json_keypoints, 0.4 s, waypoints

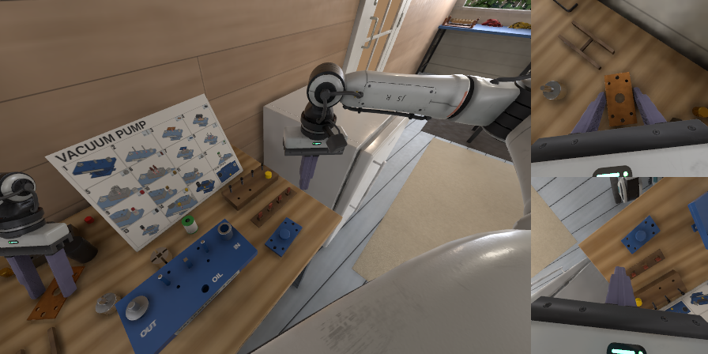R 418 -278 919, 0 0 -100, 38 92 0, 0. L 468 368 797, -44 18 -88, 37 93 0, 61. Base. Camera 143 -34 1309, 63 -29 -72, -42 -91 0
{"right": {"points": [417.8, -279.0, 1038.6, 414.1, -287.7, 918.5, 421.7, -269.2, 918.6]}, "left": {"points": [520.1, 346.8, 902.6, 482.8, 405.7, 796.8, 452.6, 330.4, 796.6]}, "base": [0.0, 0.0, 0.000]}

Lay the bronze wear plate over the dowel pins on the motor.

{"right": {"points": [417.7, -279.0, 1038.5, 414.0, -287.8, 918.5, 421.8, -269.0, 918.5]}, "left": {"points": [520.0, 346.8, 912.6, 480.3, 399.2, 806.7, 455.2, 336.8, 806.6]}, "base": [-0.2, -0.1, 0.000]}
